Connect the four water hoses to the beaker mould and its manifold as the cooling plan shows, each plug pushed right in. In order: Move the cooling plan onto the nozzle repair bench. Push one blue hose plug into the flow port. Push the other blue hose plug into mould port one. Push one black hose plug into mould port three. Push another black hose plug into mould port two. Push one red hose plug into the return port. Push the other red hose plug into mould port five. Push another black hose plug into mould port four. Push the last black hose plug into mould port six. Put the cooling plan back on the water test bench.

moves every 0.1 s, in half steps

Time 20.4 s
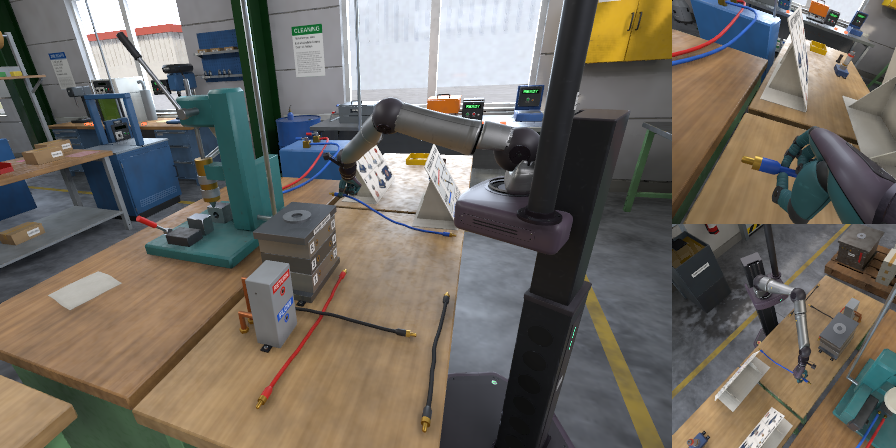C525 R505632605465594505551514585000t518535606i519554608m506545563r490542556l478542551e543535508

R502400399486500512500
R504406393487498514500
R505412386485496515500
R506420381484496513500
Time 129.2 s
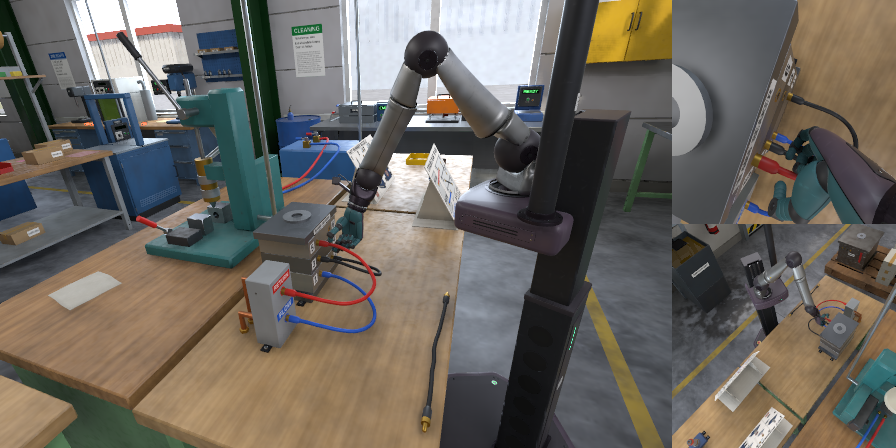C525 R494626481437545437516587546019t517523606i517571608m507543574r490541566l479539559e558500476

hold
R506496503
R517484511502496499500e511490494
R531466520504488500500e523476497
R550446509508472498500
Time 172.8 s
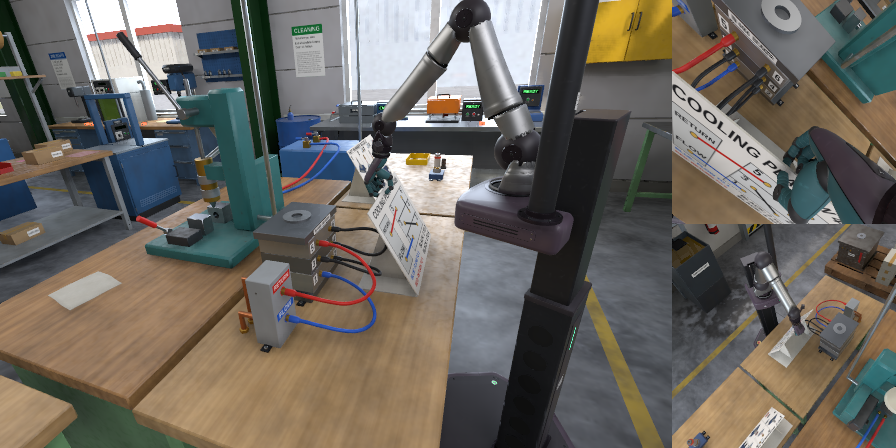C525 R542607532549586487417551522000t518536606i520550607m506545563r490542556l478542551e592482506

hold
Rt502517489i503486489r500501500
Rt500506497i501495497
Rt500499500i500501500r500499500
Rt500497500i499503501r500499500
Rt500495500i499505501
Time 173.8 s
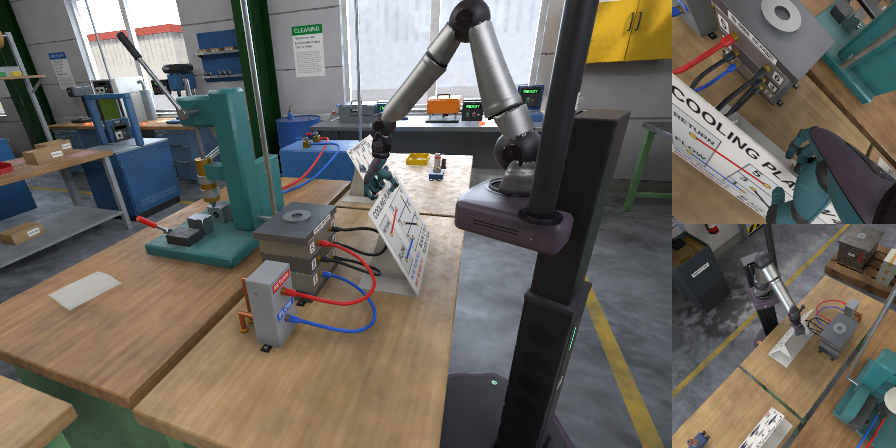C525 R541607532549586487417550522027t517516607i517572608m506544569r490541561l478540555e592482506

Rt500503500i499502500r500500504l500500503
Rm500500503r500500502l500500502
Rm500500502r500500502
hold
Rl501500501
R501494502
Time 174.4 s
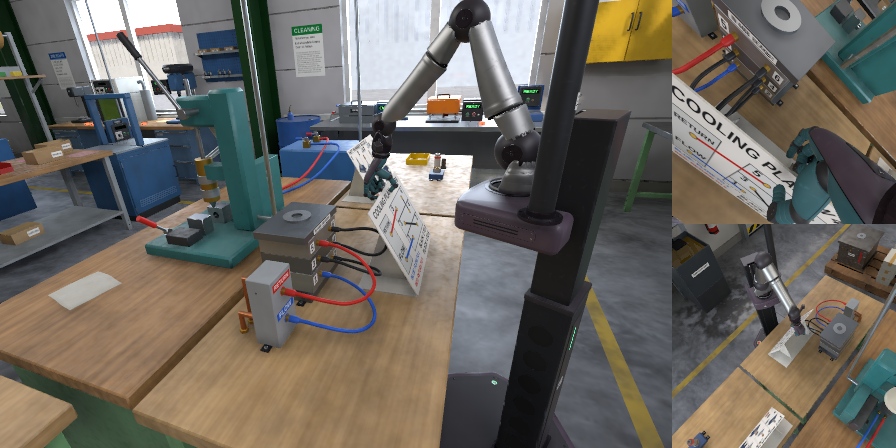C525 R541607532549586487417550522025t517519607i516574608m506544574r490541566l479539559e592482506

R492476502
R484450504
R481414503
R488386499
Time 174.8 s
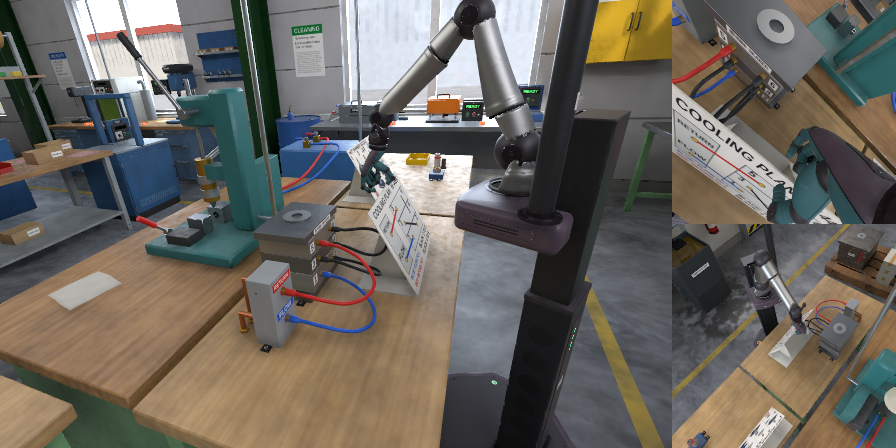C525 R539598532549586487416550522025t517519607i516574608m506544574r490541566l479539559e594481504

R508374494
R527376488
R539396484
R542418484
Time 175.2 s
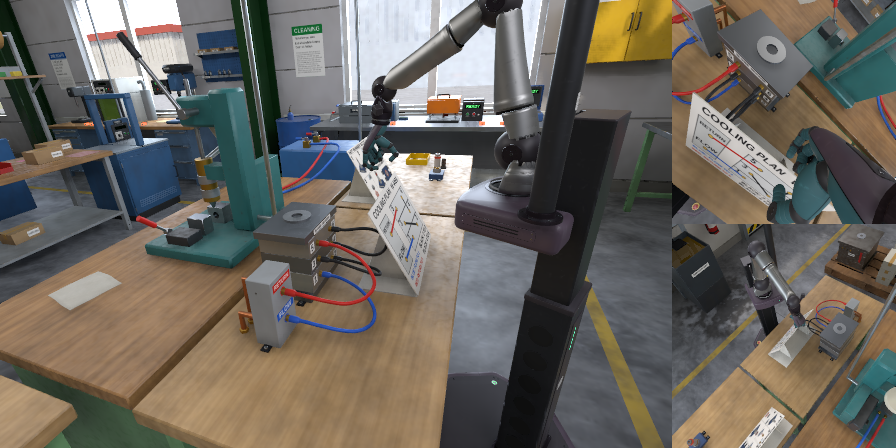C525 R542579530548587488416550522025t517519607i516574608m506544574r490541566l479539559e605476495

R536444487
R527462490
R516478496
hold
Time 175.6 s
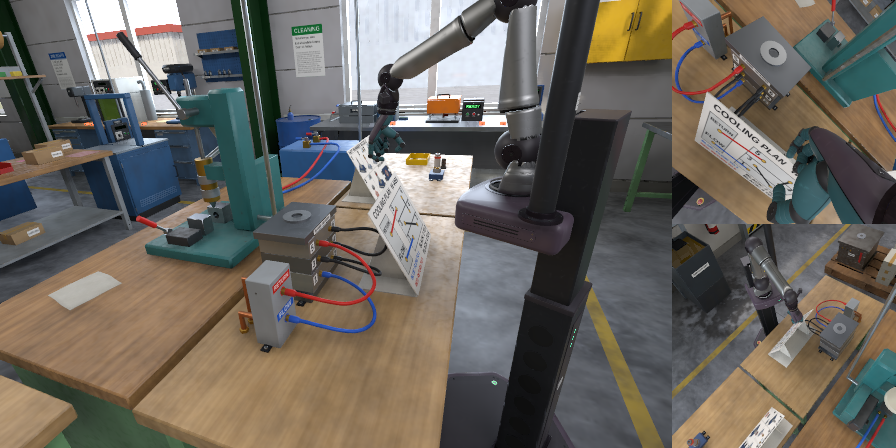C525 R546573529549586487416550522025t517519607i516574608m506544574r490541566l479539559e611474490

R504496500
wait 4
R505500502
hold
R507500501
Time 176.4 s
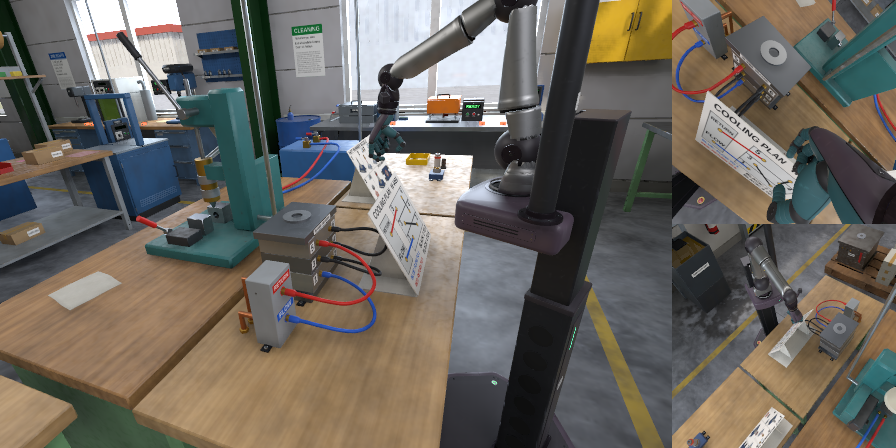C525 R546573529549586487417550522025t517519607i516574608m506544574r490541566l479539559e611474490

R505500502
hold
hold
hold
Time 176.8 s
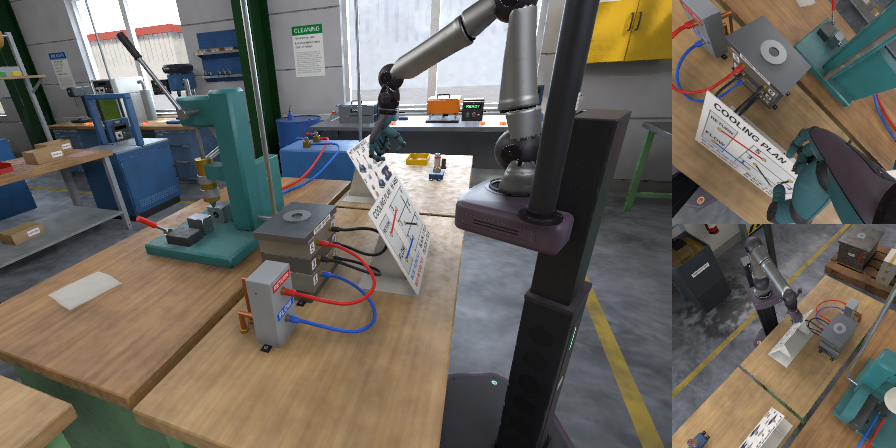C525 R546573529549586487417550522025t517519607i516574608m506544574r490541566l479539559e611474490

hold
hold
hold
hold
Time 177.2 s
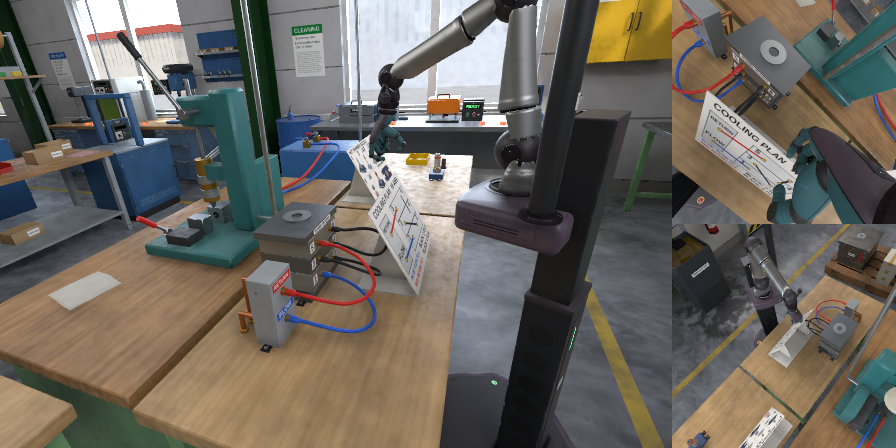C525 R546573529549586487417550522025t517519607i516574608m506544574r490541566l479539559e611474490

done
